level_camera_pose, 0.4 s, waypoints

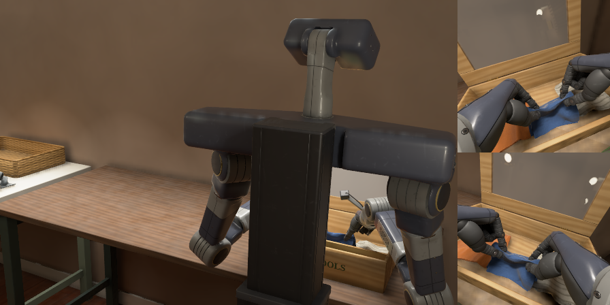R 406 646 1434, -35 88 32, 45 -14 88, 0, tips 16 35 125, 16 53 126, 7 45 63, -10 43 56, -22 42 51. L 335 646 1471, 45 89 -10, -46 13 -88, 0, tips 13 -35 125, 17 -49 125, 7 -45 63, -10 -43 56, -22 -42 51. Base. Camera 1538, 1 25 97, 100 -2 0
R602661609465588532545486588000t500500500i500500500m500500500r500500500l500500500 L584661618545589490454513412000t500500500i500500500m500500500r500500500l500500500 B500500500

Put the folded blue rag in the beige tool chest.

R605666614467587536545481587000t501521492i504479491r500499500l501499501 L587666624548588495455519413000t504477492i503518492m500501501r500501501l501501500
